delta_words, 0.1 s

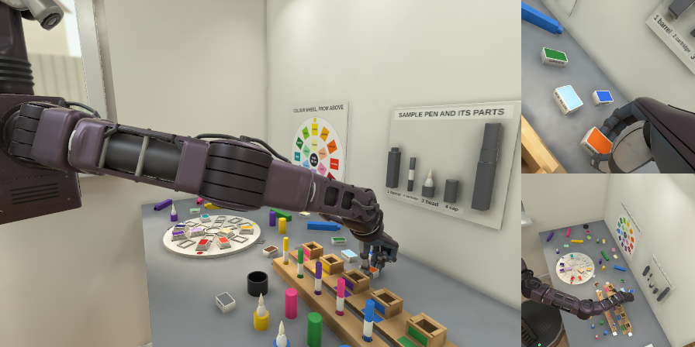R 250 330 546, 0 100 0, 81 0 58, 22, tips 13 21 105, 20 55 105, 5 54 106, -8 34 55, -18 33 50. Base. Camera 349, 0 19 98, 100 1 0

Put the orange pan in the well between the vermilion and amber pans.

R left 1 up 3 close 14t500505499i500499500m500496499r500500499l500500500 B500500500
